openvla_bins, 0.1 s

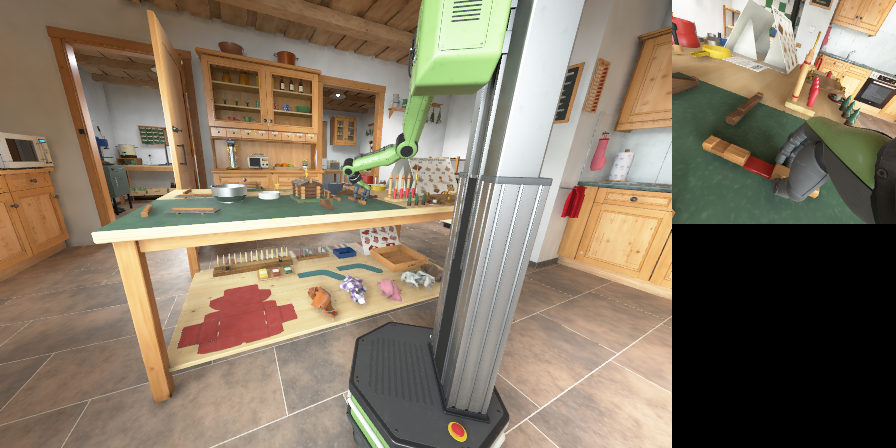R 134 -137 1269, -13 84 53, 93 -9 36, 20, tips 15 29 124, 23 63 125, 6 65 125, -10 40 66. Base. Camera 988, 2 -96 -27

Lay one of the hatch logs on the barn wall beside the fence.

128 128 128 128 128 128 37 128 128 128 128 128 128 128 127 128 128 128 128 128 128 128
